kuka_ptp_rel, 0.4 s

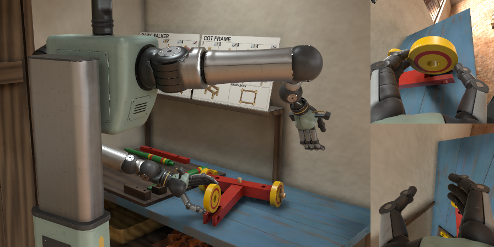R joints 111 76 -120 107 -54 -31 -59, 603 -509 303, 59 -29 -76, -79 3 -62, 65, tips 0 -42 145, 23 41 147, 0 41 147, -23 41 147. L joints 22 24 -81 97 -2 -7 80, 357 -196 95, 26 -91 -33, -83 -4 -55, 92, tips 0 56 145, 23 -51 147, 0 -53 147, -23 -78 145. Torso joints 825. Base. Camera -1014 -947 731, 83 51 -23, 53 -85 0

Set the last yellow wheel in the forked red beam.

R: GRIP(66.1)
L: PTP_REL {A1 -0.25, A2 -0.48, A3 -0.03, A4 -1.75, A5 0.14, A6 1.30, A7 -0.36}
L: GRIP(77.0)
